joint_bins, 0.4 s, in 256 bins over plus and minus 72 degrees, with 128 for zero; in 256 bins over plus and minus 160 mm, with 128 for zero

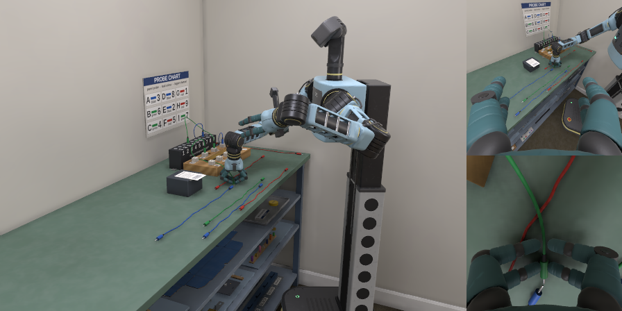R joints 45 24 -67 88 43 -97 -128, 456 -121 -4, 1 -18 -98, -100 -6 0, 8, tips 19 -12 109, 19 12 109, -19 12 109, -19 -12 109. L joints 139 106 -111 82 -37 103 -160, 361 462 392, 31 -86 -40, -94 -34 0, 112, tips 19 66 131, 19 -66 131, -19 -66 131, -19 66 131. Torso joints 773. Base. Camera 442 1759 685, 1 -96 -28, -100 -1 0

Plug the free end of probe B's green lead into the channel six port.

124 133 134 130 135 137 123 17 128 128 128 128 128 128 128 128 128 128 128 129 128 128 128 128 128 128 128 255 128 128 128 128 128 128 128 128 128 128 128 128 128 128 128 128
